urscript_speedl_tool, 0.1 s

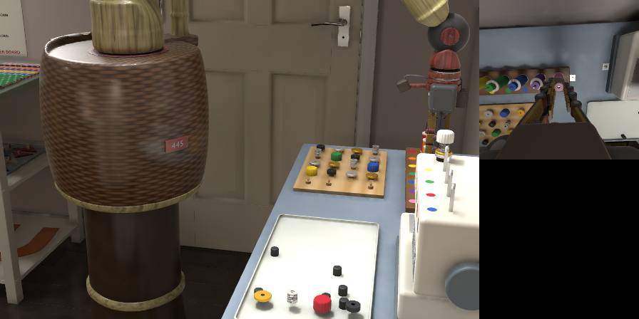R 421 488 1333, 0 100 -1, -24 -1 -97, 18. Base. Camera 608, 0 34 94, 100 1 0

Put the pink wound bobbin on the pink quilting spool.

speedl(in_tool([-0.004, 0.002, 0.026, 0.00, 0.00, 0.00]), a=5)
rq_move(228)
set_base([0.000, 0.000, 0.00])
